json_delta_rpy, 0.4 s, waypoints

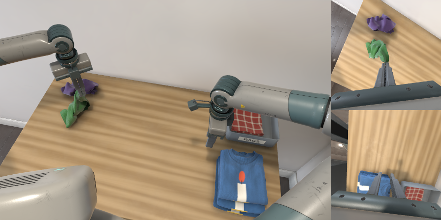R 506 -211 198, -1 0 -100, 100 8 -1, 31. L 576 312 201, 1 0 -100, 67 -74 0, 2. Base. Camera 55 -149 961, 57 13 -81, 26 -97 2

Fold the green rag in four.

{"right": {"position": {"x": 0.0, "y": 0.1, "z": 0.1}}, "left": {"position": {"x": -20.3, "y": -11.6, "z": 78.2}, "rotation": {"roll": 0.0, "pitch": 0.5, "yaw": -7.6}}}
